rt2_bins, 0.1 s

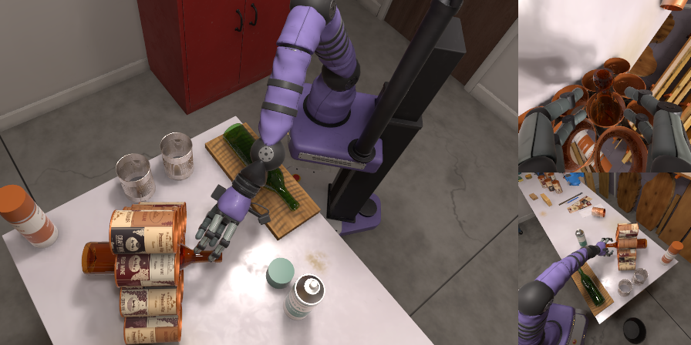R 344 603 133, 40 69 -60, -13 69 71, 60, tips 19 -38 147, 18 37 147, -18 37 146, -18 -37 147. Camera 265 918 1000, -1 -52 -85, -98 -14 10

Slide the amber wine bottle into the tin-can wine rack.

0 119 119 136 128 128 128 95 128 128 128 128 128 128 128 128 128 128 128 128
